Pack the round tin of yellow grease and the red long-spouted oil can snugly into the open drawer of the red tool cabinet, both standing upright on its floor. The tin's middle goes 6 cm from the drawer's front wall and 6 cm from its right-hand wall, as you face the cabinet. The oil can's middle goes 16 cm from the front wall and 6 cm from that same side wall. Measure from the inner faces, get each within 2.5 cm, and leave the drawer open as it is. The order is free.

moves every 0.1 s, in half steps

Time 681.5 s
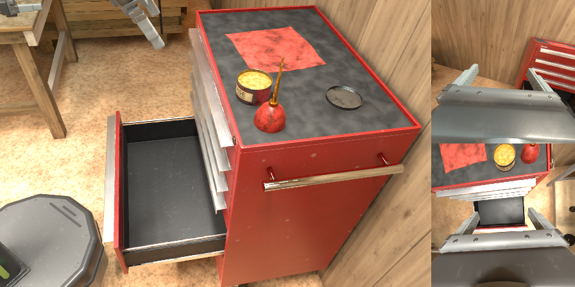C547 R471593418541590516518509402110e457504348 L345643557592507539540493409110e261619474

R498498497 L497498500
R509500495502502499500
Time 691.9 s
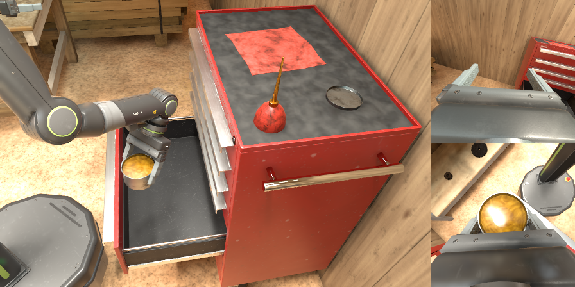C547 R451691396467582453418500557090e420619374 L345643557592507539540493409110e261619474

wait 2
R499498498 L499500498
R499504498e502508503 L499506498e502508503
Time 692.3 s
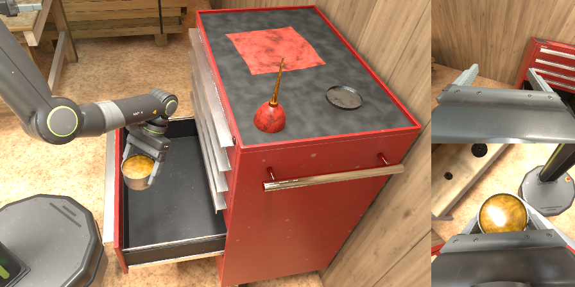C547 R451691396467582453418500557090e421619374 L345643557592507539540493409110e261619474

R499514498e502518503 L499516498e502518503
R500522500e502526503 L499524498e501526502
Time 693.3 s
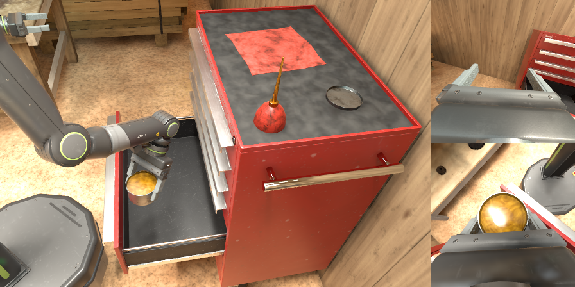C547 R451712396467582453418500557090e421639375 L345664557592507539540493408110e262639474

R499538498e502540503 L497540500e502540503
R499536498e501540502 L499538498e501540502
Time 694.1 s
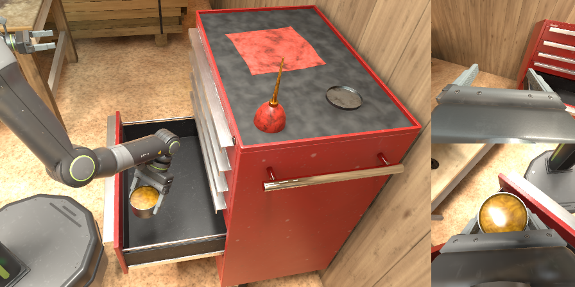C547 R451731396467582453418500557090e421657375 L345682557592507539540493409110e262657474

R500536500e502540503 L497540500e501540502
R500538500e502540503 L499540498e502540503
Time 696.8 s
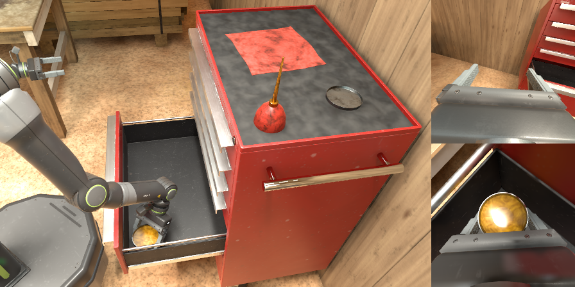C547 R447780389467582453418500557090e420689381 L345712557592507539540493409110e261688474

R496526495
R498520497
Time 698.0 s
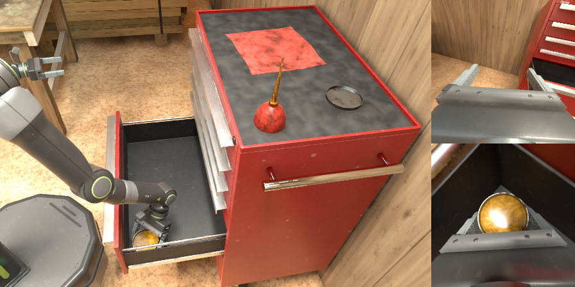C547 R447786388467582453418500557102e422689386 L345712557592507539540493409110e261688474

hold
R500498500
R504492505
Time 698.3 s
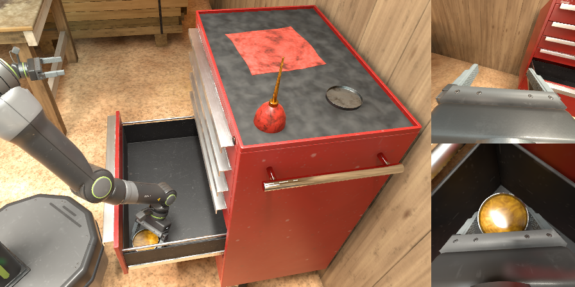C547 R446786388467582453418500557102e422689386 L345712557592507539540493409110e261688474

R506484508
R507476512
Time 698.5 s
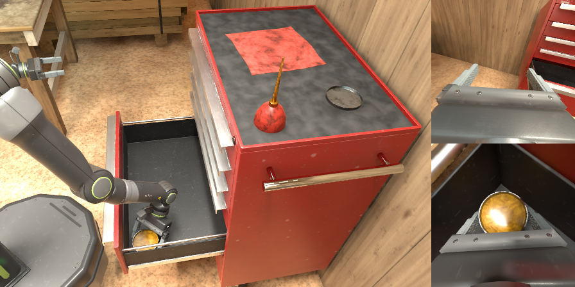C547 R447784390468582453418500557102e422689386 L345712557592507539540493409110e261688474

R511470517
R514462522
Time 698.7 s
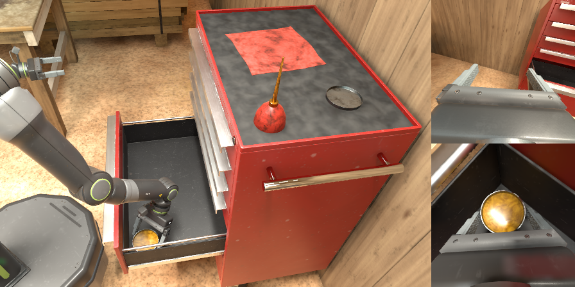C547 R449781392468582453418500557102e422689384 L345712557592507539540493409110e261688474

R516456523
R514458522
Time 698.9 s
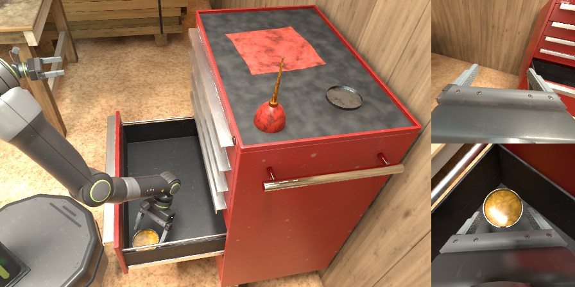C547 R450776394468582453418500557102e422689383 L345712557592507539540493409110e261688474

R512466519
R507480509
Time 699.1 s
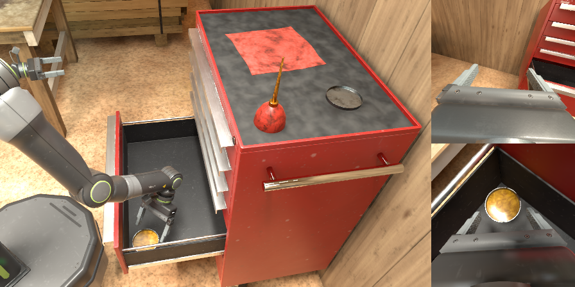C547 R452772396468582453418500557102e422688383 L345712557592507539540493409110e261688474

hold
hold
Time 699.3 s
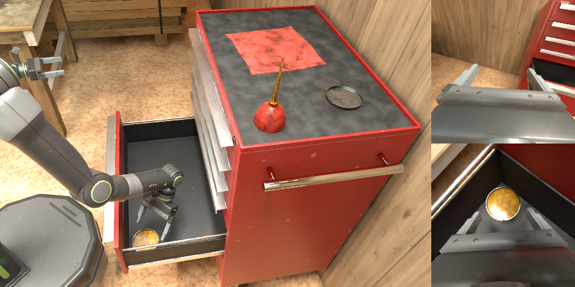C547 R452772397467582453418500557102e423688382 L345712557592507539540493409110e261688474

hold
R500498500 L499496498
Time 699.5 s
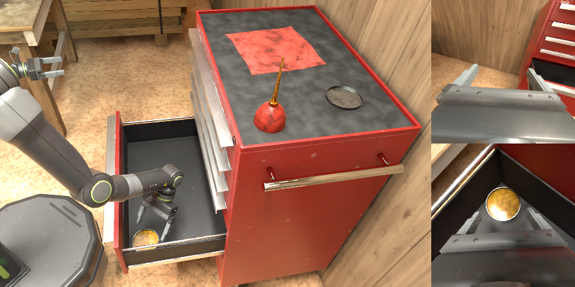C547 R452772397467582453418500557102e423688382 L345712557592507539540493409110e261688474

R500490500e501492502 L499490498e501492502
R500480500e501480502 L499480498e503482500
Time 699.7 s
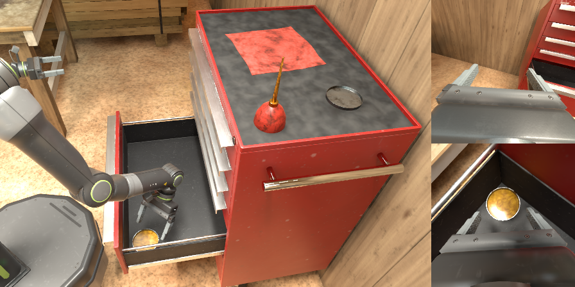C547 R452770397467582453418500557102e423688382 L345710557592507539540493409110e261688474

R499472498e501470504 L499472498e504470502
R499464498e501462504 L499464498e504464502
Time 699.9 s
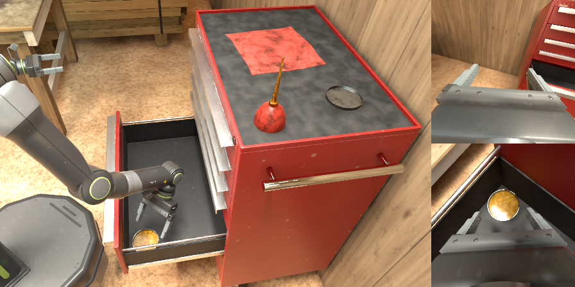C547 R452767397467582453418500557102e423684382 L345707557592507539540493409110e261684474

R497456500e500460500 L499454498e501460502
R497448500e498460494 L499448498e498458501
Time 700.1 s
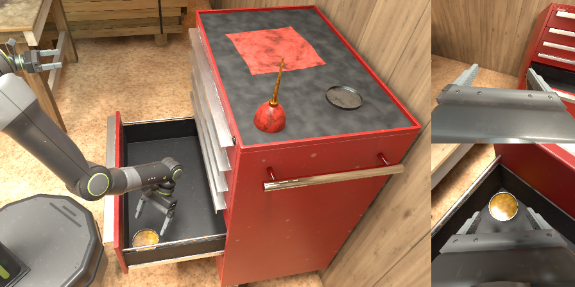C547 R452761397467582453418500557102e423680382 L345701557592507539540493408110e261680474

R499450498e499460496 L499450498e498458501
R500458497e501460502 L499456498e501460502
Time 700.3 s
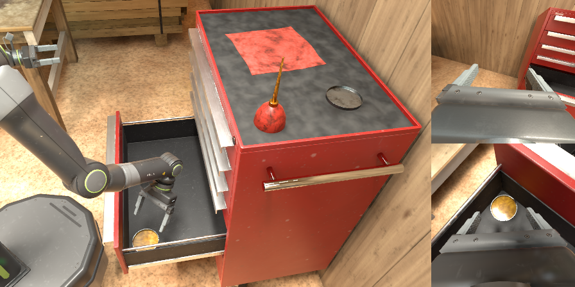C547 R452756397468582453418500557102e422675381 L345696557592507539540493408110e261675473

R499460498e502460503 L500460500e504462502
R500458500e502460503 L500460500e502460503
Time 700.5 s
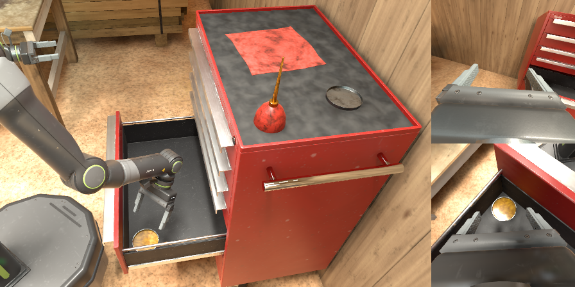C547 R452751397467582453418500557102e422671381 L345692557592507539540493409110e261671474

R500458500e501460502 L499458498e501460502
R499460498e501460504 L499460498e501462502
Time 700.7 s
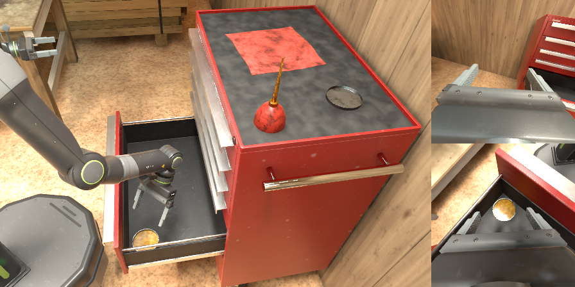C547 R452747397467582453418500557102e422666381 L345687557592507539540493409110e261666473

R499464498e501460504 L499462498e504462502
R499462498e501460504 L499460498e502462503
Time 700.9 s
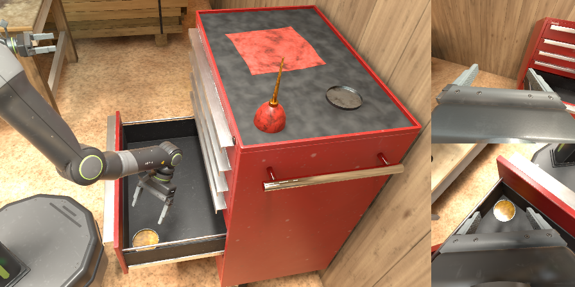C547 R452743397467582453418500557102e422662381 L345683557592507539540493409110e261662473

R500460500e501460504 L499460498e502460503
R499458498e501460502 L499458498e501460502
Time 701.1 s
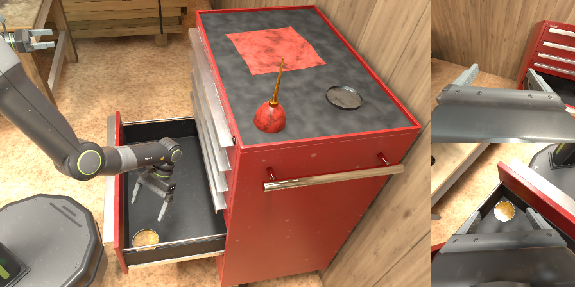C547 R452738397467582453418500557102e422658381 L345678557592507539540493408110e261657474

R499460498e500460503 L499460498e504460502
R499460498e501460504 L499460498e504460502
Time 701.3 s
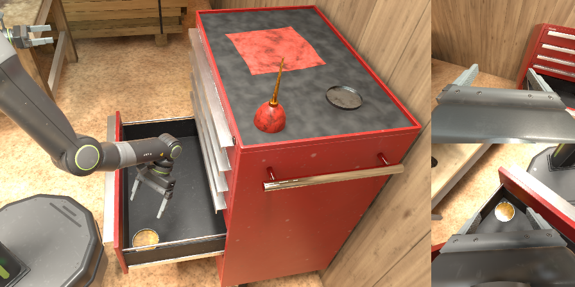C547 R452734397467582453418500557102e422653381 L345674557592507539540493409110e261653473

R498460501e501460504 L499458498e502460503
R498460501e502460503 L500458500e502460503
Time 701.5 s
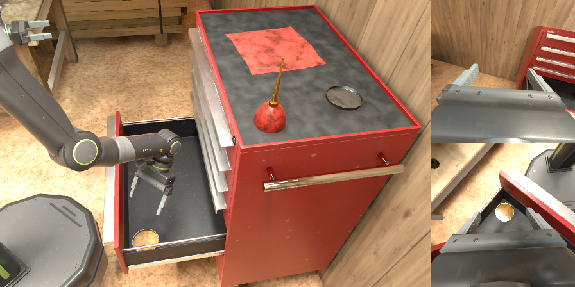C547 R452729397467582453418500557102e422649381 L345669557592507539540493408110e261648473

R499460498e502460503 L499460498e504460502
R499460498e502458503 L499460498e504460502
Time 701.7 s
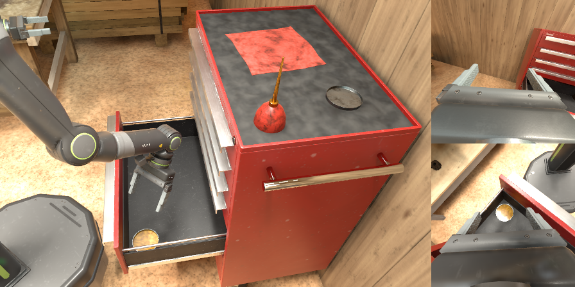C547 R452725397467582453418500557102e422644381 L345665557592507539540493409110e261644473

R499458498e501458502 L499458498e501460502
R499458498e501460502 L499458498e502460503
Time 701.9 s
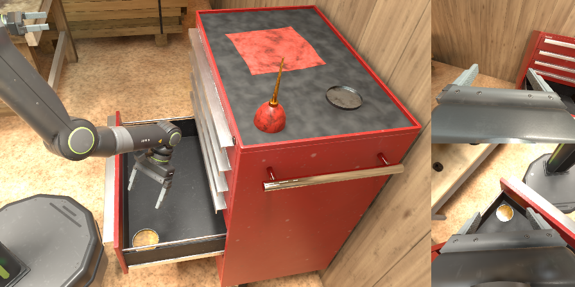C547 R452720397467582453418500557102e422639381 L345660557592507539540493409110e261639473

R499460498e502460503 L499460498e502460503
R499462498e502460506 L499462498e504462502
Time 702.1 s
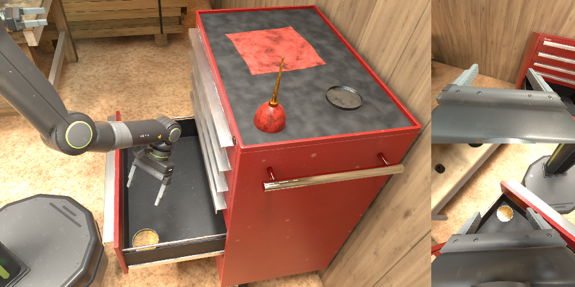C547 R452716397467582453418500557102e422635381 L345656557592507539540493409110e261635473

R500468500e503460510 L499468498e507462502
R500478500e504466512 L499478498e507470502
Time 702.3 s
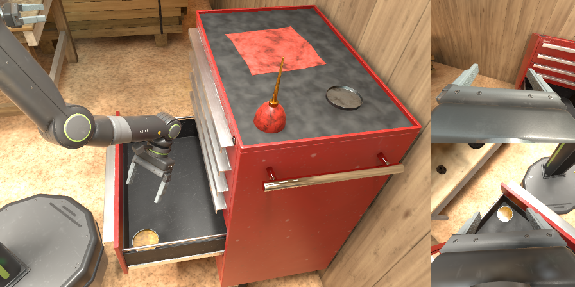C547 R452713397467582453418500557102e422630382 L345653557592507539540493409110e261630473

R499486498e502482506 L499488498e505484504
R499494498
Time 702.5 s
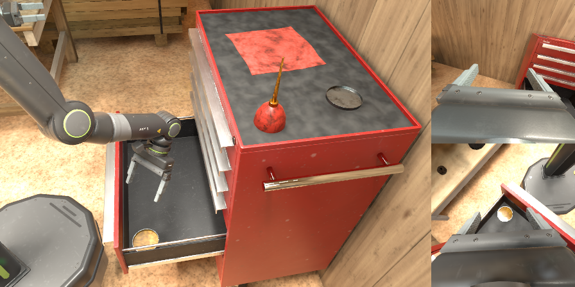C547 R452712397467582453418500557102e423628383 L345652557592507539540493409110e261628474

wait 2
L499496498
hold
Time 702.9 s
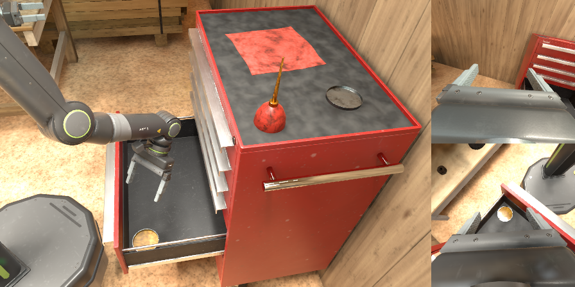C547 R452712397467582453418500557102e423628382 L345652557592507539540493409110e261628473

R504492495500496500500
R515480486500486500500
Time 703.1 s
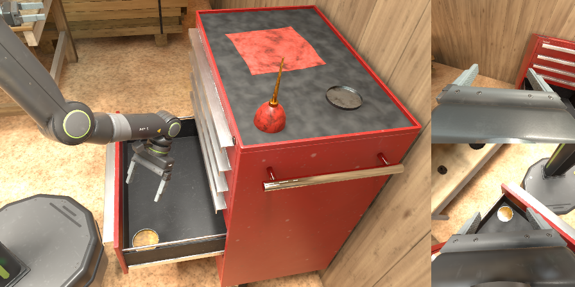C547 R453711397468582452417500556102e423628382 L345652557592507539540493409110e261628473

R526466472500474500500
R538450461500462500500
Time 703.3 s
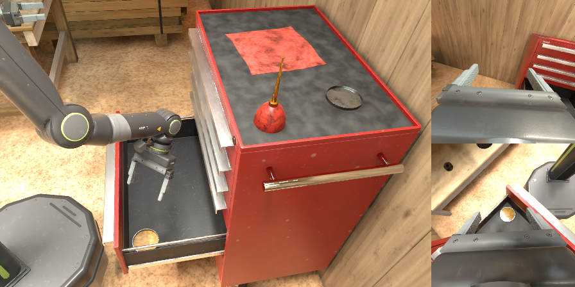C547 R456708394473582449412500548102e422628379 L345652557592507539540493409110e261628473

R547436453498454501500
R552430452497450500500
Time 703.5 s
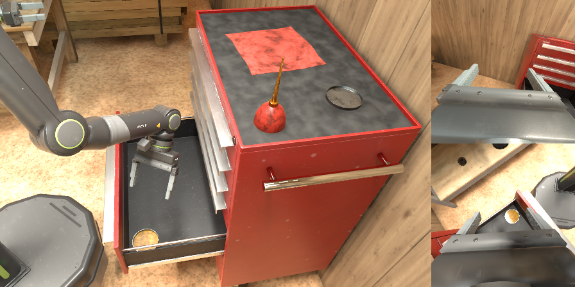C547 R461701389482582445405500532102e422628372 L345652557592507539540493409110e261628473

R553426454497448500500
R550424456497448500500
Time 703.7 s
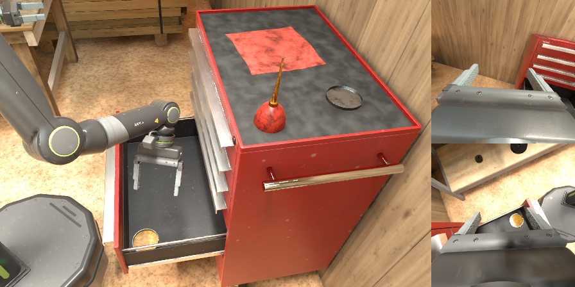C547 R467693384493581442401501512102e422626365 L345652557592507539540493409110e261628473

R546422462499448498500
R541418465498448497500
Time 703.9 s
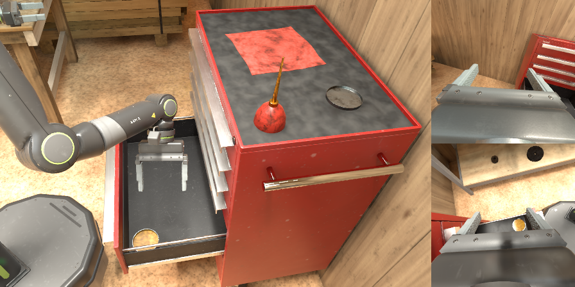C547 R472684380506581442400501492102e422623358 L345652557592507539540493409110e261628474

R541414471498448497500
R540408479498448497500
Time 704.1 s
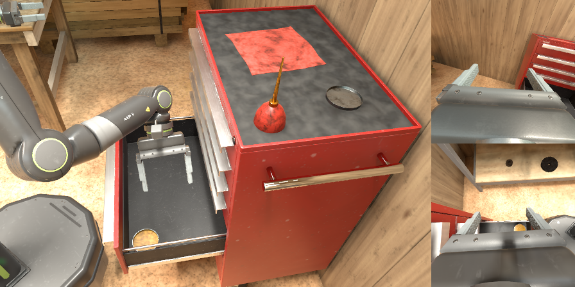C547 R476675376518580443404502472102e423620350 L345652557592507539540493409110e261628474

R538402491496448495500
R540398502494450495500
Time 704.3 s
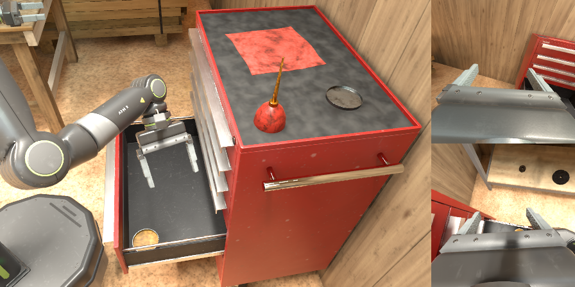C547 R481664375531579447412503453102e425614342 L345652557592507539540493409110e261628474

R542398515495454496500
R547402524495458496500
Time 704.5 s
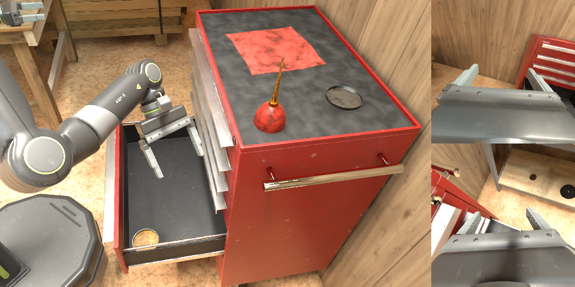C547 R486653377541577452422503438102e431607337 L345652557592507539540493409110e261628474

R553406532495462496500
R559412540495464496500
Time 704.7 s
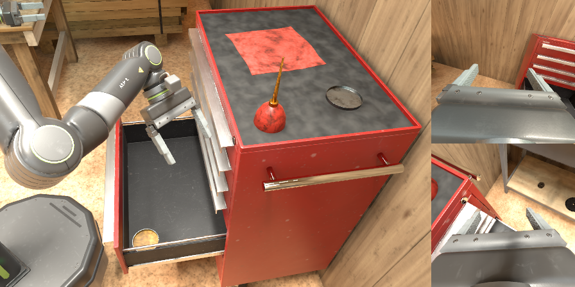C547 R492642380549576458432503426102e437600336 L345652557592507539540493409110e261628474

R563416545495466496500
R564420547495468496500
